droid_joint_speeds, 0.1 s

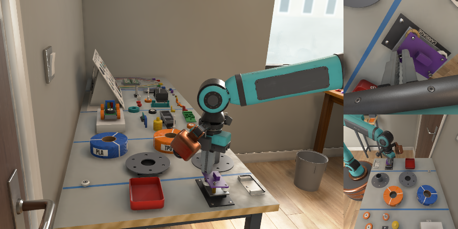R joints 15 -1 107 0 74 -70, 619 -150 61, 0 -1 -100, -82 57 0, 7. Base. Camera 818 615 494, -11 -94 -32, -99 10 4

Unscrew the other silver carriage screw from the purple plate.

[0.00, 0.00, 0.00, -0.01, 0.01, -2.08, 1.00, 0.000, 0.000, 0.00]
